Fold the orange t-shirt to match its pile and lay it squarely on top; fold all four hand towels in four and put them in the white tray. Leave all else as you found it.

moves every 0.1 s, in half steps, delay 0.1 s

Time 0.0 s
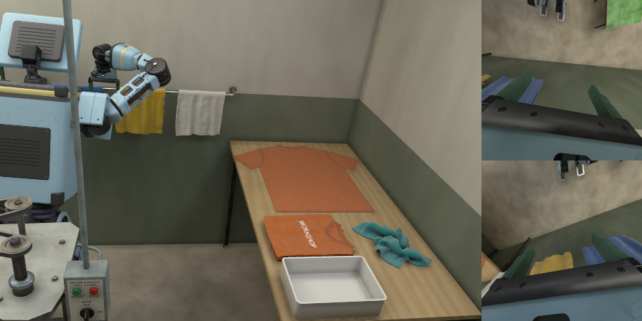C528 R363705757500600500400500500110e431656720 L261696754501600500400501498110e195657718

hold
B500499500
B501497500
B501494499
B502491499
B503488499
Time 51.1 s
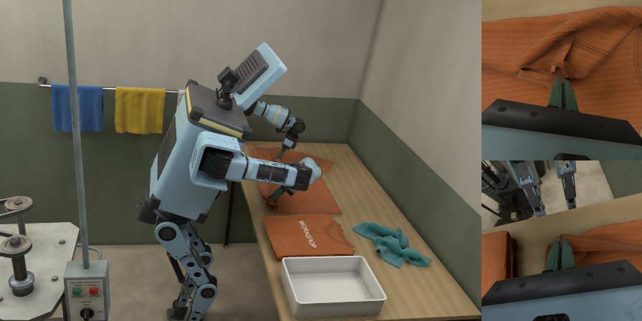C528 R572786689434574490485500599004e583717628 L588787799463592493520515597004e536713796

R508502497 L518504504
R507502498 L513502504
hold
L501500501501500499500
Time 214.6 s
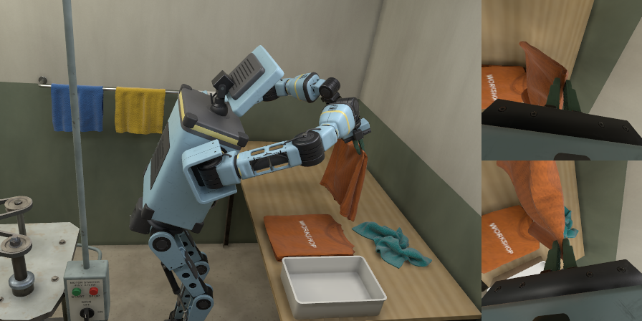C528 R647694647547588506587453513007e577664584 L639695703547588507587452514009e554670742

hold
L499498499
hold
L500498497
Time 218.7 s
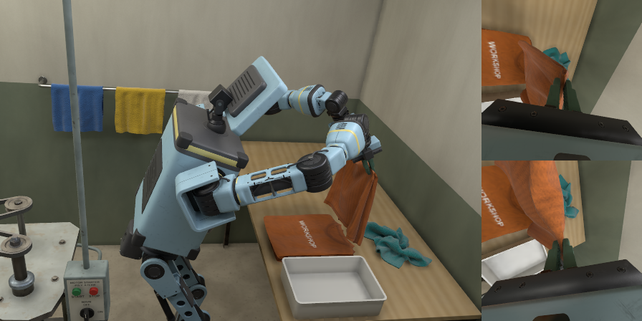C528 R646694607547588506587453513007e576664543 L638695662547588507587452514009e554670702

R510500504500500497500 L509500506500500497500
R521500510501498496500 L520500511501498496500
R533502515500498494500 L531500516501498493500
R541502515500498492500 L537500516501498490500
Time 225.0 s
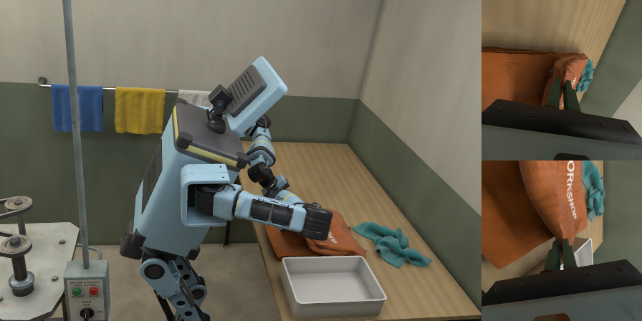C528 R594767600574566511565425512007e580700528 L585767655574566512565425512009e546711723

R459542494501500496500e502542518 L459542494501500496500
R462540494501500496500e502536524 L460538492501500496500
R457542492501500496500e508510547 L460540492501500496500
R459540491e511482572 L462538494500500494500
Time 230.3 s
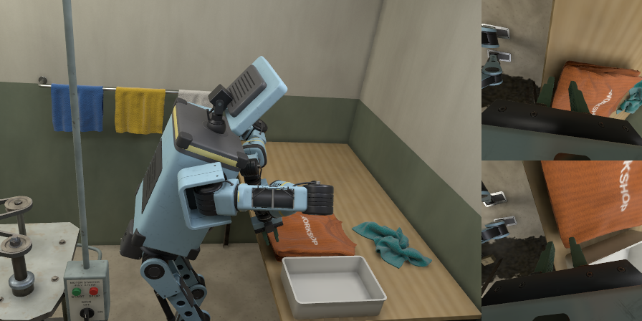C528 R565772595530595505594470516033e580680534 L555772652529595505594470516033e543714725

R510452501496500516504 L511452503499500516504
R517452503496500513500 L517452505499500513500e502458507
R526450502497500511503 L524450507497500511503
R533448504497500511500 L533446506497500511500
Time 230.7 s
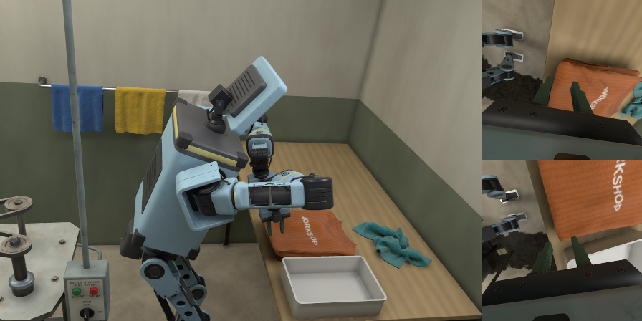C528 R569761595520598503597480517040e576672528 L558761653519598503597480516040e543706727

R538446504497500511503 L540444508499500513503
R547444503497502511500 L548442510499500513500
R552442503497502511503 L554442513499500513503
R559440505497500511500 L558442515499502510500
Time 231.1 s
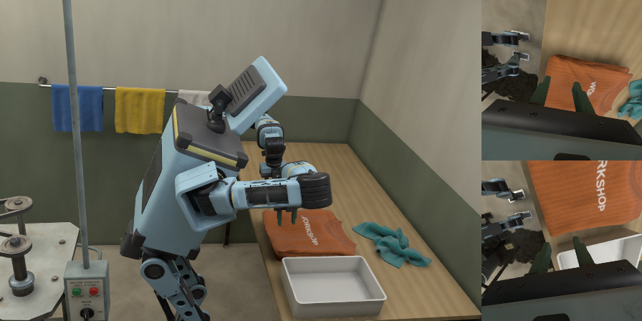C528 R578749596511599502598489516046e573667523 L568749655510600501598490516046e543699728

R561440506497500511503e492482500 L561440514499502510503
R558444506497502511500 L557444513499500510500e510470487
R551450505497502509500 L553450512500500508500
R543458505497500506500 L545456511500500506500
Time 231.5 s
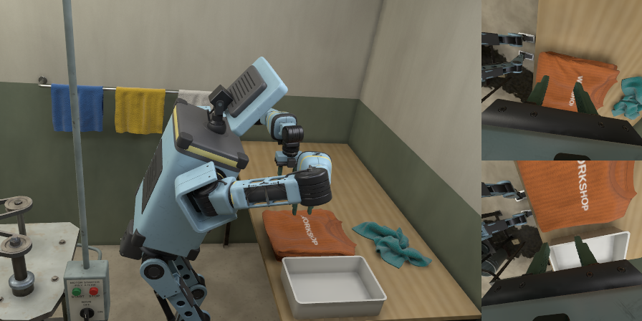C528 R590736597502600501599498516049e572664524 L580736658502600500599498515049e545692725

R534474502497500506500 L534472508500500506500
R521482501 L520482505
R506494500500500500500
L500500500
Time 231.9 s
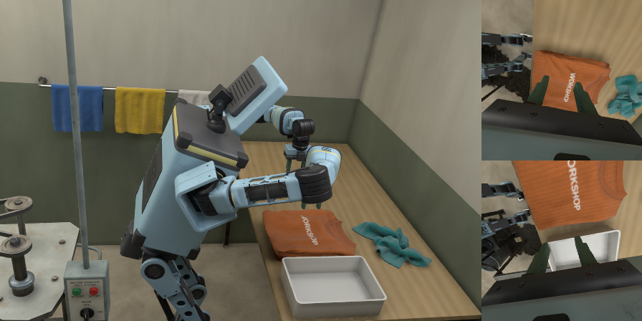C528 R595732597499600500599501516049e572664525 L585732659499600500599501515049e546691723

R500500500
hold
R500500503
R497500506504502501500
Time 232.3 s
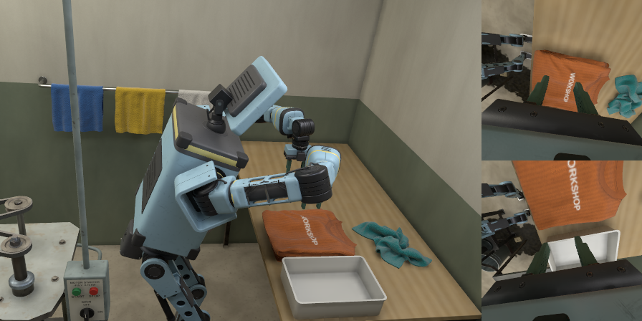C528 R595732598500600500599500516049e572664525 L585732659500600500599500515049e546691723

R492502511507504504500
R488502519511506505500
R485502527514508505500e500502497
R482502533517510508500e499498499
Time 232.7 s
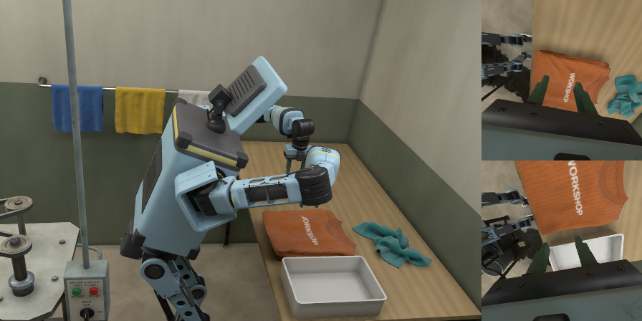C528 R592732602497600508599502512049e572665525 L585732659500600500599500515049e546691723

R478500540521512512500e500502497
R475496546526514514500e500504494
R473492551530518515500e498502493
R471488556530522518500e500504494
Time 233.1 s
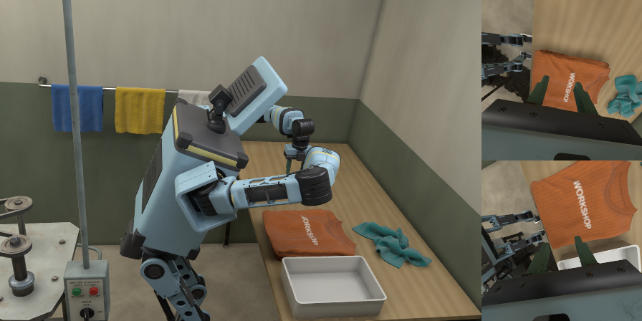C528 R587731611490596527599510502049e572665524 L585732659500600500599500515049e546691723

R471482559533524521500e500506492
R473474563536528523500e500506494
R474468564537530528500e501510493
R477464564537534530500e501510493
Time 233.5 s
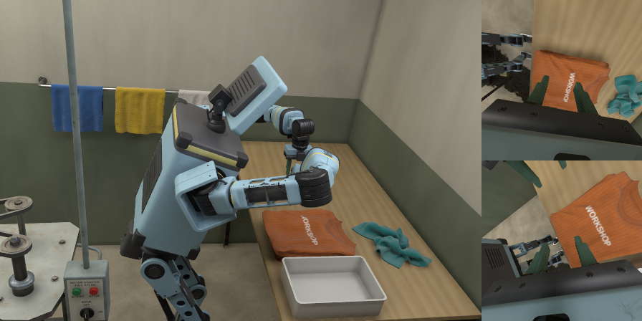C528 R582726625482583553595528487049e572666523 L585732659500600500599500515049e546691723

R484454563539536532500e498506493
R493448560539540535500e498506490
R502444555539542537500e500510489
R514438549540544539500e501512487
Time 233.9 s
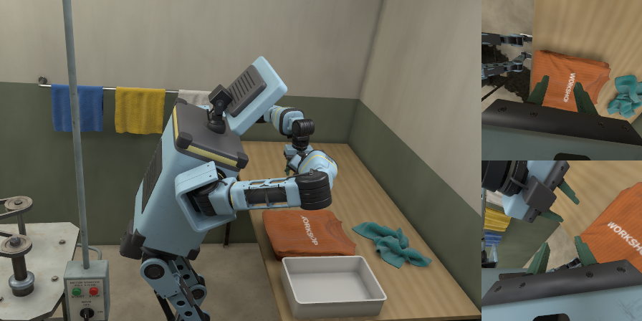C528 R580716638484559579578556473049e572667521 L585732659500600500599500515049e546691723

R523438542540546542500e501510487
R530444532538548545500
R541448523535550545500
R548454513535550542500
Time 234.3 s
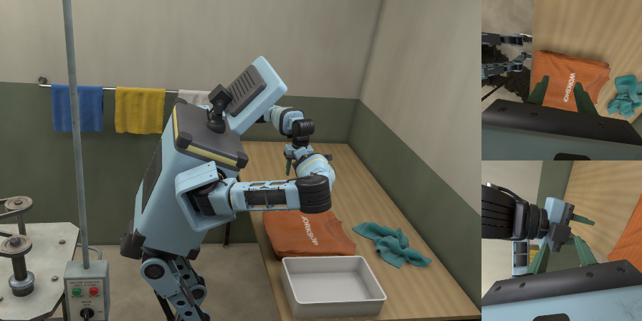C528 R587703645501532595545585471049e572669519 L585732659500600500599500515049e546691723

R554466505532550539500
R554480496527548535500
R555494489522546529500
R551508482517546525500
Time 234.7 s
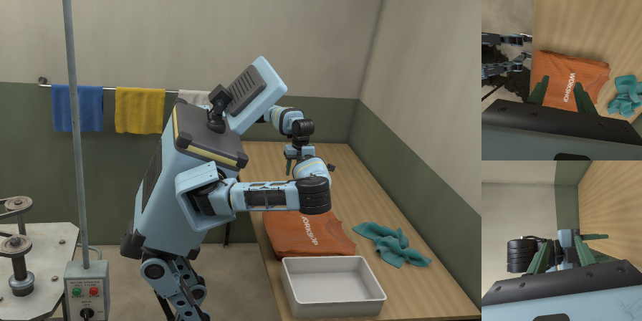C528 R599698644530515594512597481049e572669519 L585732659500600500599500515049e546691723

R549516475513546521500
R546524467509546517500
R545528460507546513500e503492511
R540530453506544511500e505488515
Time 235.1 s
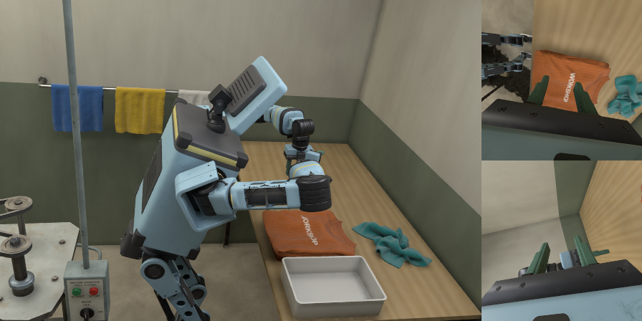C528 R609703637558513580493599489049e573668521 L585732659500600500599500515049e546690723

R536530448504544510500e502488513
R532530444500542508500e503492514
R526528442500540506500e500490514 Le501498499
R523528439499538504500e500492511
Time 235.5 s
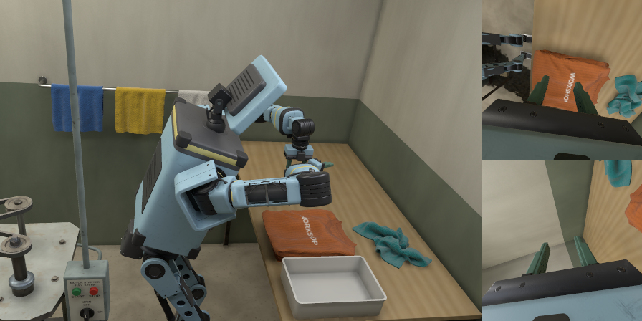C528 R616710624581517556483598495049e573666524 L585732659500600500599500515049e546690723

R517524439497536503500e500494511
R513516440497534500500e499488510
R510516443497532500500e500492514
R508512449497528500500e500494508
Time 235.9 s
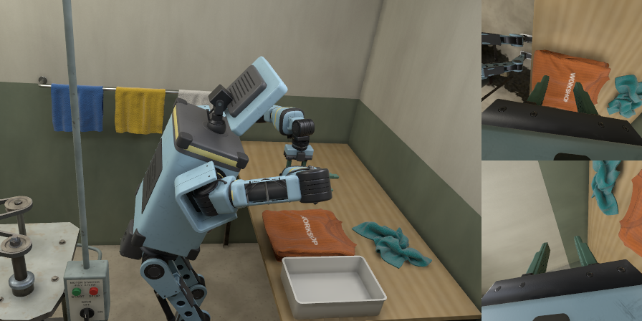C528 R618714612591518537482598497049e573664526 L585732659500600500599500515049e546690723

R503510453496526499500e502494507
R502512458496522499500e502498510
R501504465497518497500e500494506
R501504470496514499500e500500506
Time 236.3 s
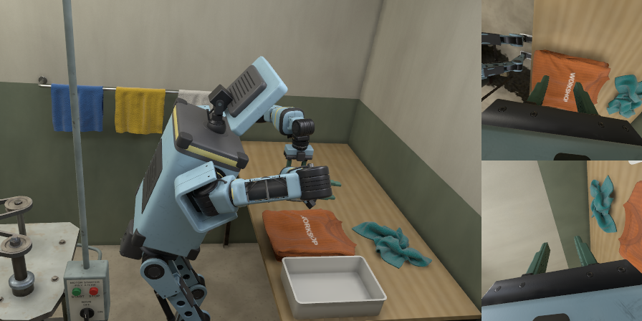C528 R618716603596518521482598498049e573664527 L585732659500600500599500515049e546690723

R500502477497512500500e500498503
R500504486499508499500e501498504
R498502493
hold
